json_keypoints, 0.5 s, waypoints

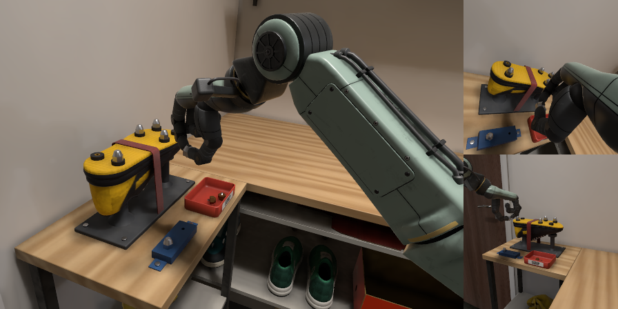R 650 15 179, 24 1 -97, 95 -18 24, 3, tips 22 39 128, 24 69 131, 8 54 76, -13 51 67. Camera 278 316 386, 61 -68 -39, -72 -69 9
{"arm": {"points": [620.3, 13.7, 295.2, 638.4, 16.8, 176.1, 660.9, 12.6, 181.7], "thumb": [22.1, 38.9, 128.2], "index": [24.2, 69.1, 131.0], "middle": [8.4, 53.9, 76.5], "ring": [-13.4, 50.7, 67.3]}}

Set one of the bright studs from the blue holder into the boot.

{"arm": {"points": [691.8, 65.5, 338.2, 706.1, 69.6, 218.6, 725.5, 64.0, 222.6], "thumb": [22.8, 47.5, 124.8], "index": [25.7, 60.1, 126.3], "middle": [8.4, 54.0, 76.5], "ring": [-13.3, 50.7, 67.2]}}
